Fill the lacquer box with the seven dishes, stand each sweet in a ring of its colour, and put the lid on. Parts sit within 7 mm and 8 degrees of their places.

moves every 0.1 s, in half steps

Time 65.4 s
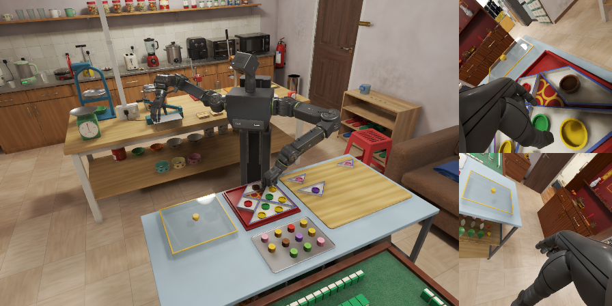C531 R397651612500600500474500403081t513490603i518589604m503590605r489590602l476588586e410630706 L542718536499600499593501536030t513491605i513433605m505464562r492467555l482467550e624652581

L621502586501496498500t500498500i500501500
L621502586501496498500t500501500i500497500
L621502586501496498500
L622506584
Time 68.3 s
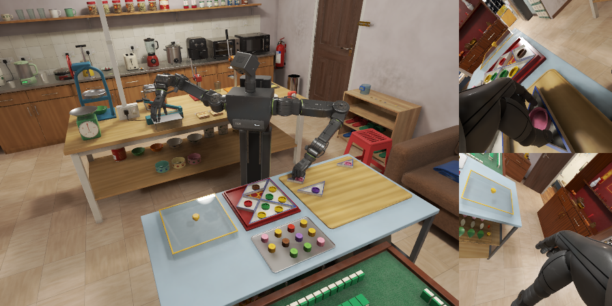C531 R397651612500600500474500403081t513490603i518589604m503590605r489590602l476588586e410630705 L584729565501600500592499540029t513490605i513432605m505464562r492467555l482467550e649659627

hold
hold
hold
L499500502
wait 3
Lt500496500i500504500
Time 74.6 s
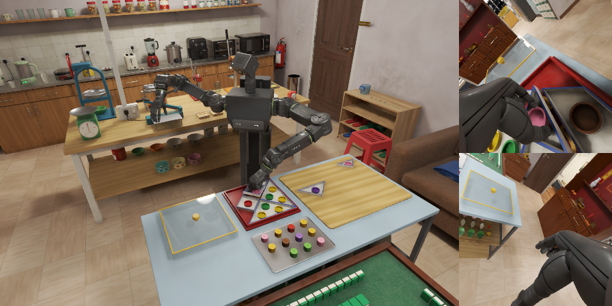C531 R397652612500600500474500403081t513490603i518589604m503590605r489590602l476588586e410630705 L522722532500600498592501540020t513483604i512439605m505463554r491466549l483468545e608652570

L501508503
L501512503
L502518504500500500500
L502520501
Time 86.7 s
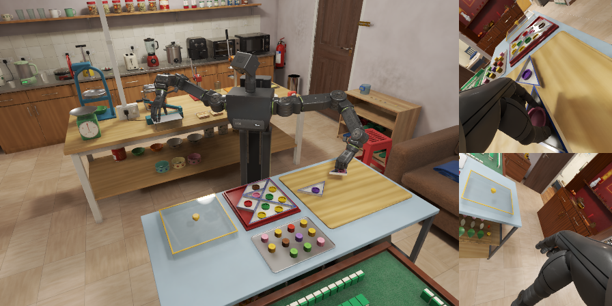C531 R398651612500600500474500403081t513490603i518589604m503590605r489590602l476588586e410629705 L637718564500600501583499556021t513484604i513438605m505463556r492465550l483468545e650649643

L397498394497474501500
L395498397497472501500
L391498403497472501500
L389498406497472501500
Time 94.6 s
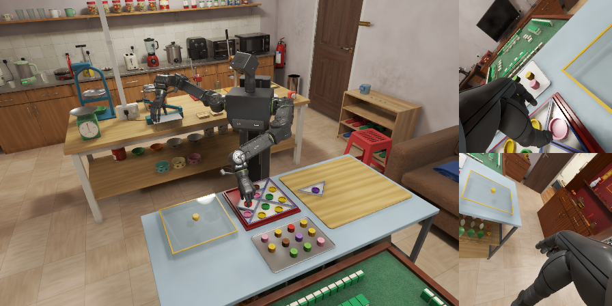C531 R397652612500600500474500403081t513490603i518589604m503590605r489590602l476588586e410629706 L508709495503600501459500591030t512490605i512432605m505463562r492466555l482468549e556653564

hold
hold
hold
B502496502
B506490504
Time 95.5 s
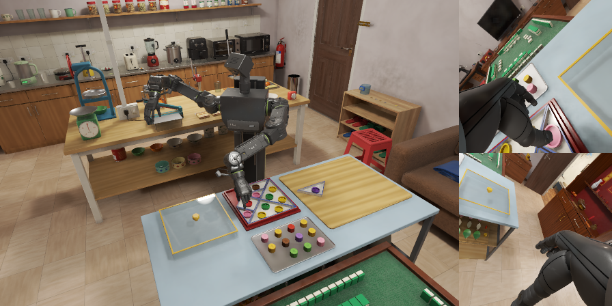C531 R388651604500600500477500403081t513490603i518589604m503590605r489590602l476588586e398629698 L503709491503600502457500590030t512490605i512432605m505463562r492466555l482468549e548653561

B527455521
B530450523
B533445525
B536442526
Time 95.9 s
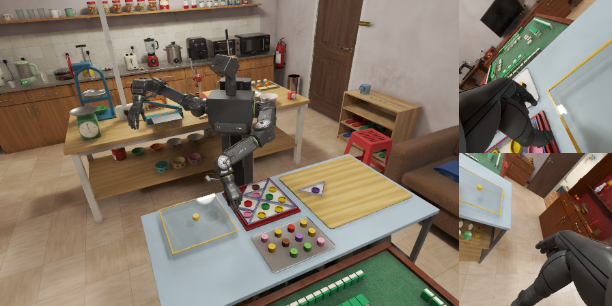C531 R370651589500600500483500401081t513490603i518589604m503590605r489590602l476588586e374629684 L492709483503600502451500587030t512490605i512432605m505463562r492466555l482468549e533653556

B538439528
B539438529
B540437529
B540437529
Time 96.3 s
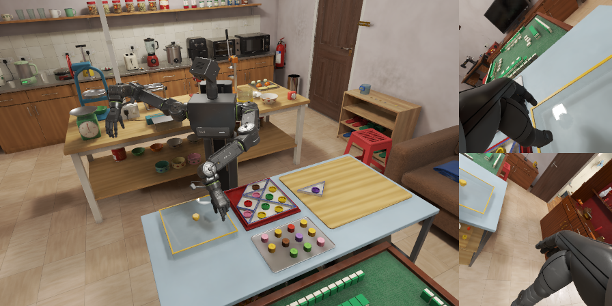C531 R348652567500600500491500400081t513490603i518589604m503590605r489590602l476588586e345629662 L478709472503600502444500583030t512490605i512432605m505463562r492466555l482468549e514653548

B539437529
B538439528
B536442527
B534445525
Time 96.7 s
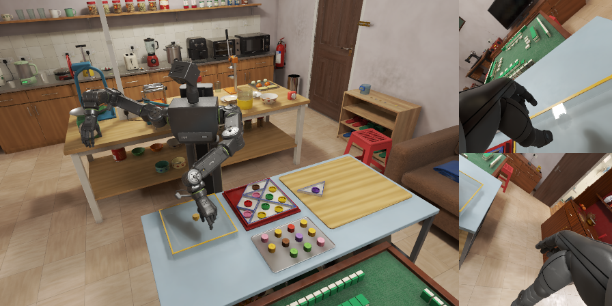C531 R329652545500600500499500400081t513490603i518589604m503590605r489590602l476588586e318629639 L466709460503600502438500578030t512490605i512432605m505463562r492466555l482468549e495653539

B531450523
B528455520
B524461518
B520467515
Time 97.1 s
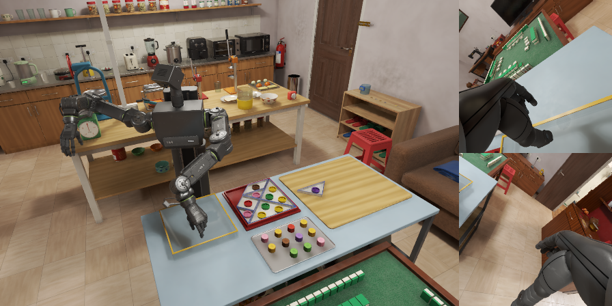C531 R316652526500600500505500400081t513490603i518589604m503590605r489590602l476588586e299629620 L457709450502600502433500574030t512490605i512432605m505463562r492466555l482468549e482653530

B515474512
B511482508
B506489505
hold
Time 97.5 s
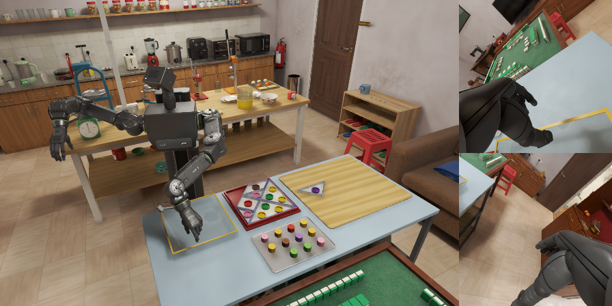C531 R310652518500600500508500400081t513490603i518589604m503590605r489590602l476588586e291629611 L454709445502600502431500572030t512490605i512432605m505463562r492466555l482468549e477652527

hold
hold
hold
hold
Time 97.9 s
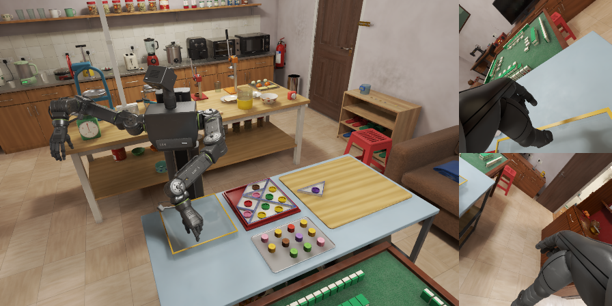C531 R311651518500600500508500400081t513490603i518589604m503590605r489590602l476588586e291629611 L454709446502600502431500572030t512490605i512432605m505463562r492466555l482468549e476653527

hold
hold
hold
hold
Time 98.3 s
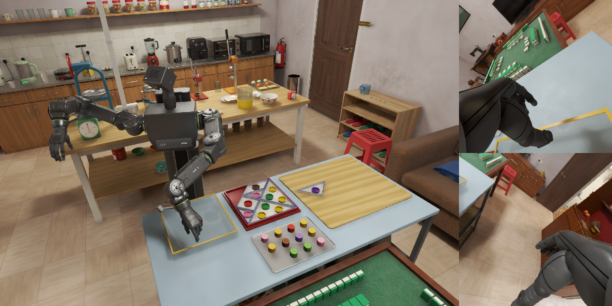C531 R310652518500600500508500400081t513490603i518589604m503590605r489590602l476588586e291629611 L454709445502600502431500572030t512490605i512432605m505463562r492466555l482468549e476653527

R501492503e499494497 L501492503e496494500
R502476501e499478497 L501476503e496480500
R502456501e499462494 L501456503e496462500
R502440504e499450494 L502440504e497448501
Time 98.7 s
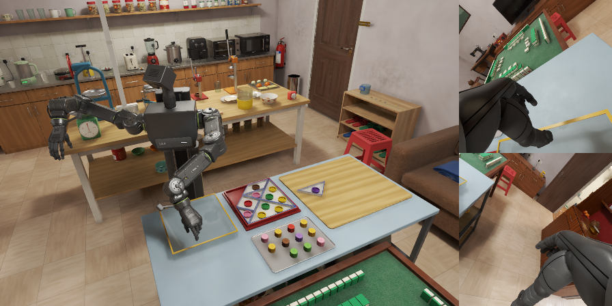C531 R310649518500600500508500400081t513490603i518589604m503590605r489590602l476588586e291627611 L454706445502600502431500572030t512490605i512432605m505463562r492466555l482468549e476650527

R502434504e499446494 L502434504e497444501
R502438504e499446494 L503438502e496446500
R503442502e499446494 L502442501e496448500
R502450501e498446499 L502450501e494450498
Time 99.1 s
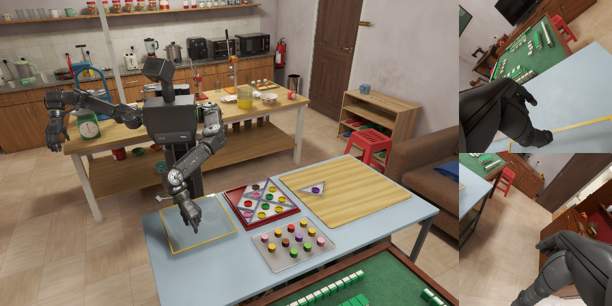C531 R310639518500600500508500400081t513490603i518589604m503590605r489590602l476588586e291618610 L454697445502600502431500572030t512490605i512432605m505463562r492466555l482468549e476641527

R502464501e499454502 L501466503e494460498
Re499472502
R502492504
hold
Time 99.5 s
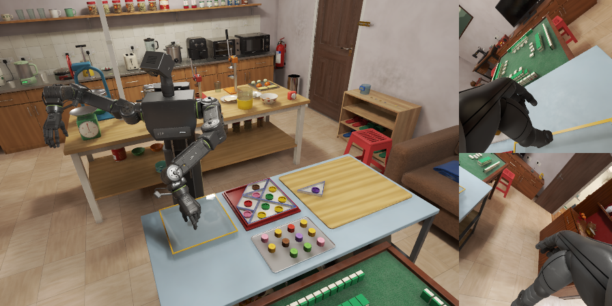C531 R310635518500600500508500400081t513490603i518589604m503590605r489590602l476588586e291613611 L454693445502600502431500572030t512490605i512432605m505463562r492466555l482468549e476636527

hold
hold
R502498504 Lt500503501i501496501m500500506
Lt500510501i503489501m499496522
Lt500516500i505486500m499476538
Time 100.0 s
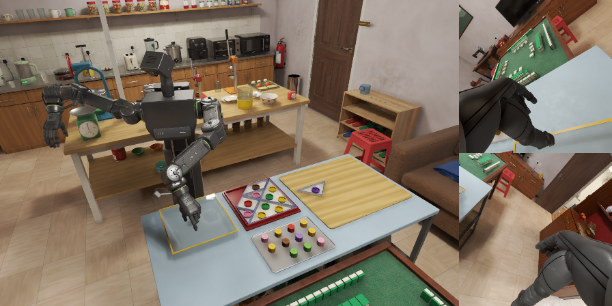C531 R310635518500600500508500400081t513490603i518589604m503590605r489590602l476588586e291613611 L454693445502600502431500572041t512497606i514424606m505463577r492466555l482468549e476636527

Lt500516498i505487499m500456535
Lt500511498i505490498m501459520
Lm501472504
Lm501484499
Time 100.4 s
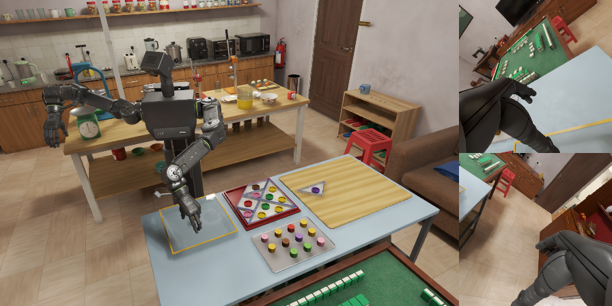C531 R310635518500600500508500400081t513490603i518589604m503590605r489590602l476588586e291613611 L454693445502600502431500572080t512510603i520412605m505417605r492466555l482468549e476636527

Lm500491500
L504498505t500496501i500504500m500506500
L510498506500498500500t500491501i500510500m500512500
L522500514500494500500t500486501i500511500m500511500e515490502
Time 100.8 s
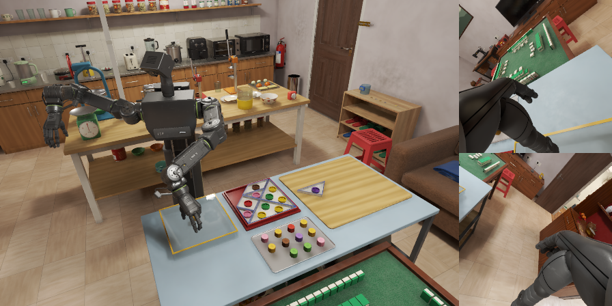C531 R310635518500600500508500400081t513490603i518589604m503590605r489590602l476588586e291612611 L454693446502600502431500572070t512504604i520421606m505421605r492466555l482468549e477636527

L546506529500488500500t500487500m500511500e538474507
L573510546500482500500t500488500i500508499m500505500e561460513
L600516563500476500500t500495500i500505500m500505500e582448524
L616518574499470502500t500496500i500505500m500504500e588444530
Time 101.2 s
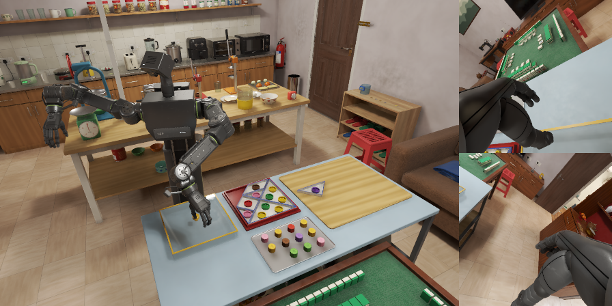C531 R310635518500600500508500400081t513490603i518589604m503590605r489590602l476588586e291613611 L465694452502600502424501565050t512492604i520429605m505428605r492466555l482468549e485631528

L627522580499466502500t500496500i500502500m500502500e589450535
L631522585502464501500t501500500i500501500e592464542
L631522585502464501500t500496500i500502500m500503500e593480545
L631522585502466501500t501488499i500507500m500507499r500500498l500499499e594490550
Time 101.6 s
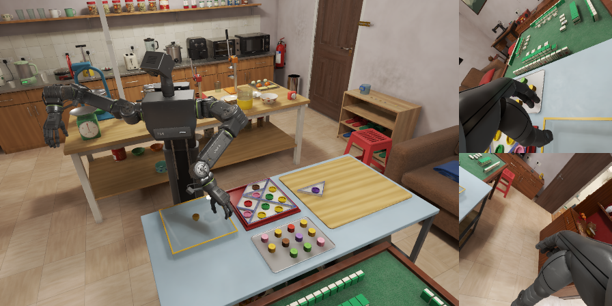C531 R310635518500600500508500400081t513490603i518589604m503590605r489590602l476588586e291613611 L485698465501600502413500550044t513488605i520432605m505432605r492466555l482468549e500624535

L632522584500466500500t500501500i500501500m500501500r499500500l500500501e588496551
L632522584500466500500t500504500l500500501e585498556
L630522583500466500500r500500501
L629522584500466500500
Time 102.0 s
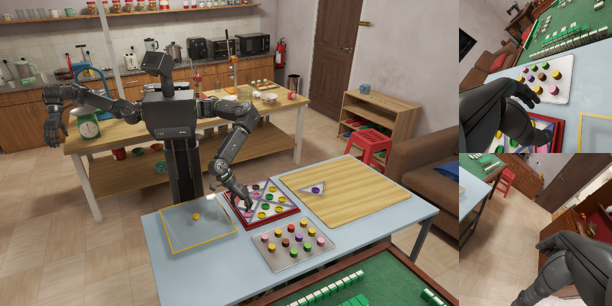C531 R310635518500600500508500400081t513490603i518589604m503590605r489590602l476588586e291613611 L505702478500600501406500534044t513489604i520432605m505432605r492466555l482467550e514623544

L629524584500466500500
L630522583500466500500e567508566
L628522581500464500500e563514569
L628522581500466500500e559520568
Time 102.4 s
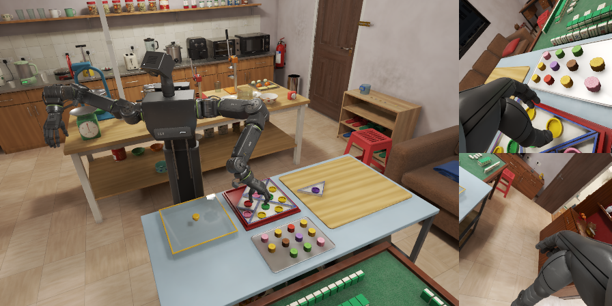C531 R310635518500600500508500400081t513490603i518589604m503590605r489590602l476588586e291613611 L525705490500600501401500515045t513490604i520432605m505432605r492466555l482467550e525625555

L627524583501466498500
L627522583500466500500
L627522583500466500500
L627522583500466500500
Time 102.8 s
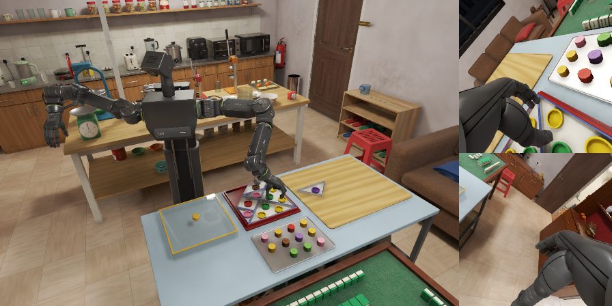C531 R310635518500600500508500400081t513490603i518589604m503590605r489590602l476588586e291613611 L545709503499600501400499497045t513490604i520432605m505432605r492466555l482467550e534629567

L627524583501466498500
L627524583501466498500
L627524583499466497500
L627522583498466499500e522534554
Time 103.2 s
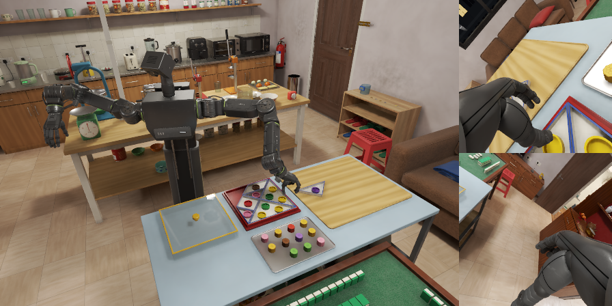C531 R310635518500600500508500400081t513490603i518589604m503590605r489590602l476588586e291613611 L565713516499600501402499479045t513490604i520432605m505432605r492466555l482467550e539633577

L627520583498466499500
L627522583498466499500
L628526581499466497500
L625532579499466497500
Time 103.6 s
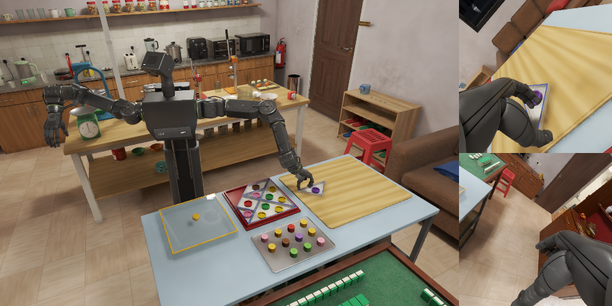C531 R311635518500600500508500400081t513490603i518589604m503590605r489590602l476588586e291613611 L585717529499600500408499461045t513490604i520432605m505432605r492466555l482467550e541637584

L615540573499468497500e494536487
L598544562499474497500e492544479
L570538547499482497500
L543528530
